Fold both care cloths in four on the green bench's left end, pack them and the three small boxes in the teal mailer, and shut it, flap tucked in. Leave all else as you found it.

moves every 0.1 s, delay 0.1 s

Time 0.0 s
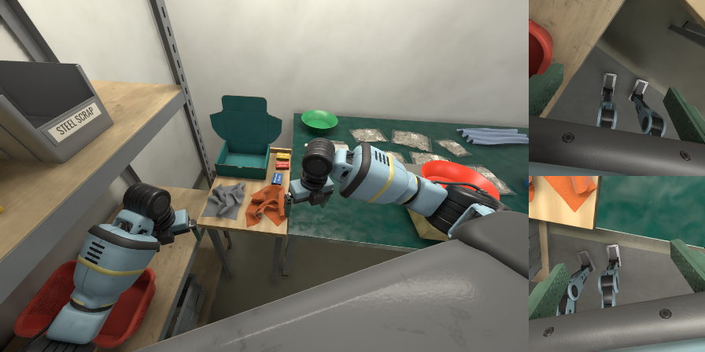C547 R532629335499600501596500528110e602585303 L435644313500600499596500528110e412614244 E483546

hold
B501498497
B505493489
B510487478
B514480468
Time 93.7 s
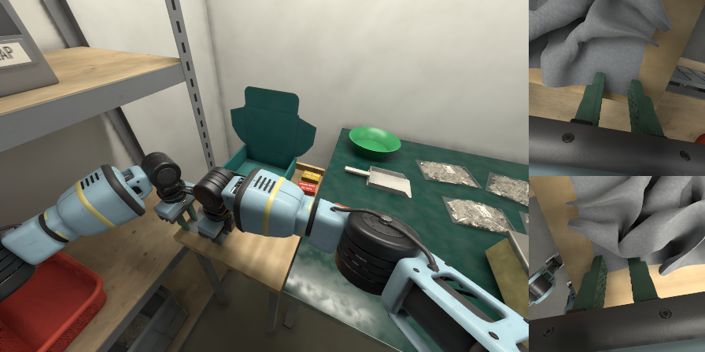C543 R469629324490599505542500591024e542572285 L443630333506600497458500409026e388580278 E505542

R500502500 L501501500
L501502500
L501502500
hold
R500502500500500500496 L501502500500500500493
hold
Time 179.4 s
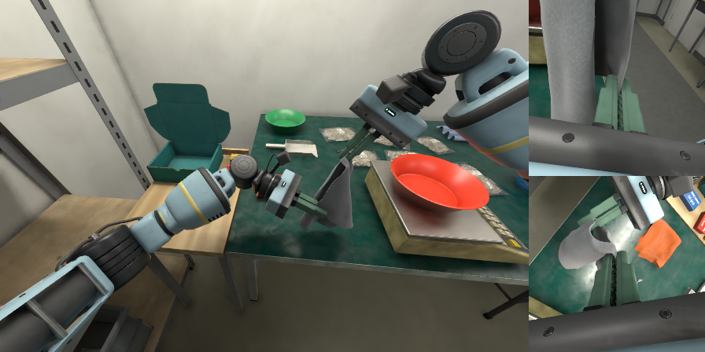C543 R541561329455589504432463564003e608553276 L536594316588524459458500409002e430590289 E505542

hold
hold
hold
hold
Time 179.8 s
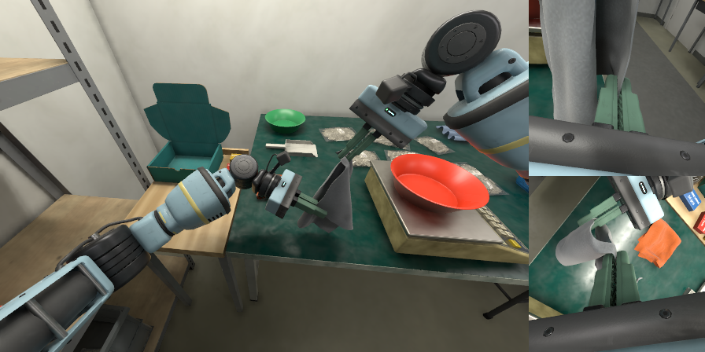C543 R541561329455589504432463564003e608553276 L536594316588524459458500409002e430590289 E505542

hold
hold
hold
hold
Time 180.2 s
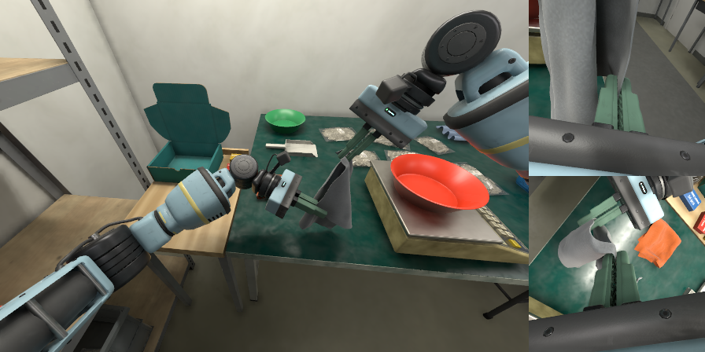C543 R541561329455589504432463564003e608553276 L536594316588524459458500409002e430590289 E505542

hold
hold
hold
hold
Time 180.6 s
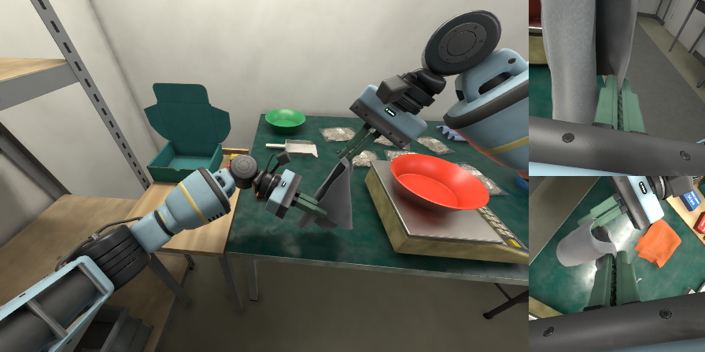C543 R541561329455589504432463564003e608553276 L536594316588524459458500409002e430590289 E505542

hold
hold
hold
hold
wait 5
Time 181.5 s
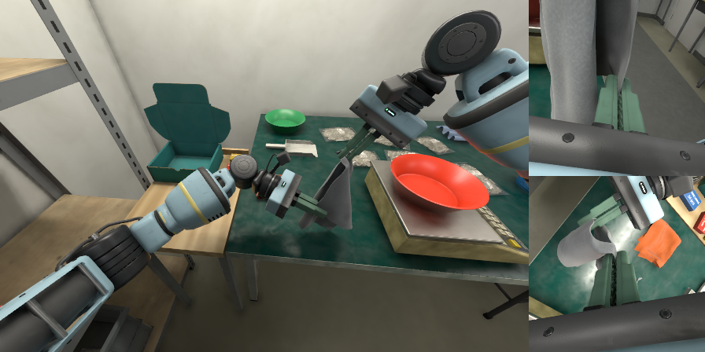C543 R541561329455589504432463564003e608553276 L536594316588524459458500409002e430590289 E505542

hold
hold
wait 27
R500500501500501500500 L497499501501500502500
R500500502499503499500e501494500 L495496502502499503500
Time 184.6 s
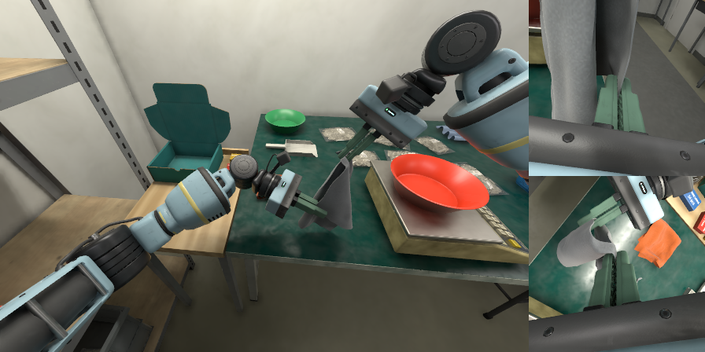C543 R541561329455589504433463564003e608553276 L536594316588525459458500409002e429589290 E505542

R499500502499505498500e499495501 L492494503503498505500
R499500503498506498500 L488492505505497507500
R499500504497508498500 L485490506506497509500
R499500506497510497500 L483488508507496510500
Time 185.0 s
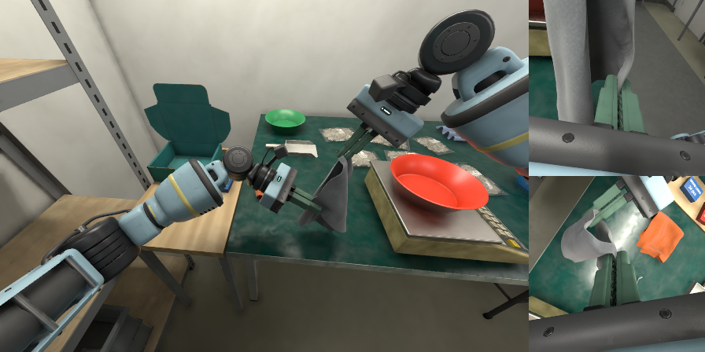C543 R541562330458591505438467572003e607552277 L531590318586537465461502408002e423584292 E505542

R498500506497511497500 L481487509508496511500e480473509
R498500506497511497500 L481487509509496512500
R498500506496512496500 L481486510509495512500
R498500506496512496500 L481487510508495512500
